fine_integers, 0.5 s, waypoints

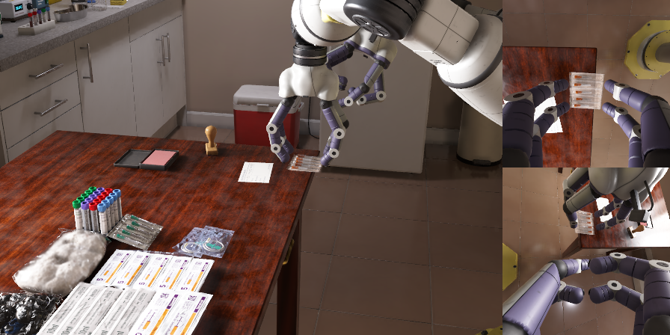R 630 138 119, 24 57 -79, 89 19 41, 0, tips 0 0 234, 29 18 173, -29 18 173, -29 -18 173. L 635 325 35, 0 0 -100, -95 -30 0, 79, tips 29 53 235, 29 -52 234, -29 -52 234, -29 52 235. Camera -50 1769 660, 47 -79 -39, -86 -51 0
62966,13773,11875,-16488,-23076,-9556,0,-34,12,23438,2948,1783,17328,-2948,1802,17346,-2948,-1797,17338,63482,32466,3465,-25344,18528,29,7896,2945,5262,23466,2948,-5194,23424,-2948,-5239,23428,-2948,5245,23482

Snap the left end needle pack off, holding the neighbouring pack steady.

62965,13760,11885,-16490,-23078,-9556,0,-27,30,23435,2948,1767,17309,-2948,1777,17355,-2948,-1774,17350,63510,32541,9376,-25338,18530,-15,7948,2945,5201,23431,2948,-5161,23417,-2948,-5261,23440,-2948,5184,23427
